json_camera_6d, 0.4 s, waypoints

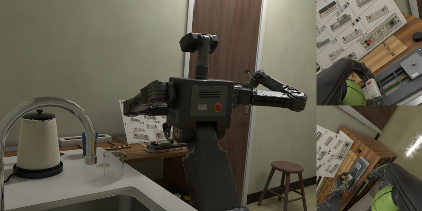R 421 -51 1871, -94 27 -21, 5 72 69, 96, tips 15 -12 123, 21 106 124, 4 106 125, -13 107 122, -28 104 102. L 78 202 1938, -6 99 15, 54 16 -83, 39, tips 16 -20 124, 24 -73 125, 6 -74 125, -10 -43 56, -22 -41 51. Base. Camera 534, 6 -99 -14
{"right": {"position": [0.421, -0.051, 1.871], "rotation": [-0.333, -0.640, 0.692, 0.051, 0.721, 0.691], "gripper": 0.096, "thumb": [0.015, -0.012, 0.123], "index": [0.021, 0.106, 0.124], "middle": [0.004, 0.106, 0.125], "ring": [-0.013, 0.107, 0.122], "little": [-0.028, 0.104, 0.102]}, "left": {"position": [0.078, 0.202, 1.938], "rotation": [0.839, -0.031, 0.543, 0.541, 0.155, -0.827], "gripper": 0.039, "thumb": [0.016, -0.020, 0.124], "index": [0.024, -0.073, 0.125], "middle": [0.006, -0.074, 0.125], "ring": [-0.010, -0.043, 0.056], "little": [-0.022, -0.041, 0.051]}, "base": [0.000, 0.000, 0.000]}

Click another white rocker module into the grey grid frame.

{"right": {"position": [0.421, -0.051, 1.871], "rotation": [-0.334, -0.640, 0.692, 0.052, 0.720, 0.692], "gripper": 0.096, "thumb": [0.015, -0.012, 0.123], "index": [0.021, 0.106, 0.124], "middle": [0.004, 0.106, 0.125], "ring": [-0.013, 0.107, 0.122], "little": [-0.028, 0.104, 0.102]}, "left": {"position": [0.079, 0.213, 1.939], "rotation": [0.839, -0.030, 0.543, 0.540, 0.155, -0.827], "gripper": 0.024, "thumb": [0.020, -0.058, 0.110], "index": [0.022, -0.053, 0.119], "middle": [0.005, -0.055, 0.118], "ring": [-0.011, -0.043, 0.056], "little": [-0.022, -0.041, 0.051]}, "base": [0.000, 0.000, 0.000]}
